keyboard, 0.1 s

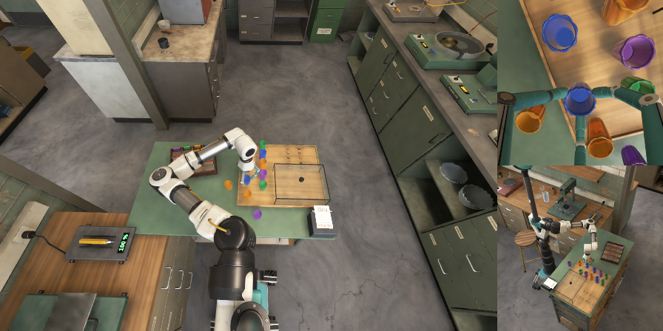R -10 976 516, 0 100 0, 66 0 -75, 38, tips 0 -25 199, 21 13 199, -23 14 199. Base. Head -88 58. Camera 1050, 0 85 52, 100 0 0

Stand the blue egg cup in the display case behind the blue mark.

> a14 r7 w14 x15
